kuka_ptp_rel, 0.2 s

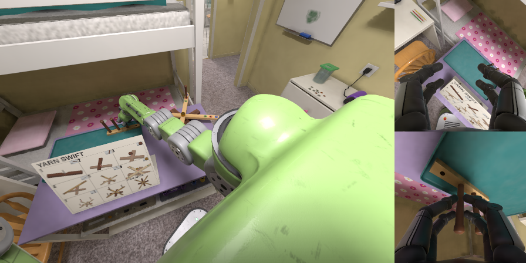R joints 5 65 -4 23 30 -60 -100, 835 -209 94, 55 15 -82, -26 97 0, 7, tips 18 -11 147, 18 12 147, -18 14 147, -18 -17 147. L joints -1 48 70 17 44 -126 149, 723 192 481, 57 0 -82, 20 -97 14, 65, tips 18 40 146, 18 -41 146, -18 -41 147, -18 41 146. Torso joints 670. Base. Head -50 52. Camera 84 -58 749, 39 -47 -79, -77 -64 0

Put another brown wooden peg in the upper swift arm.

R: GRIP(0.0)
R: SET_thumb({thumb_x 0.0, thumb_y 3.2, thumb_z 0.0})
R: SET_index({index_x 0.0, index_y -2.9, index_z 0.0})
R: SET_middle({middle_x 0.0, middle_y 3.9, middle_z -0.1})
R: SET_ring({ring_x 0.0, ring_y -3.9, ring_z 0.4})
L: GRIP(65.3)
